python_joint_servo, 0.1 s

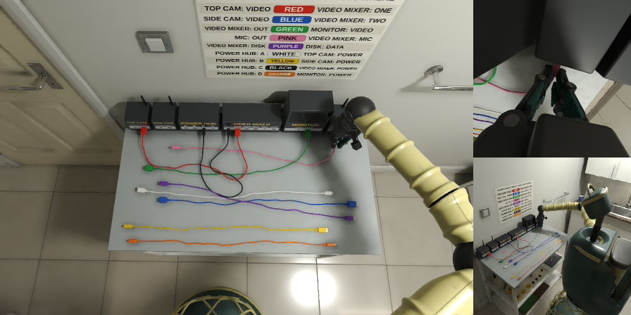R joints 104 59 62 86 -82 -75 27, 799 -499 45, 0 0 -100, -6 -100 0, 11. Torso joints 612. Base. Camera 371 -115 1119, 33 -1 -94, -4 -100 0
arm.servo_j([1.817, 1.036, 1.087, 1.501, -1.425, -1.311, 0.471])
arm.gripper.move(0.011)
torso.move(0.612)
base.move(0.000, 0.000, 0.000)

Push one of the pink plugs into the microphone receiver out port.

arm.servo_j([1.813, 1.018, 1.086, 1.474, -1.418, -1.307, 0.460])
arm.gripper.move(0.000)
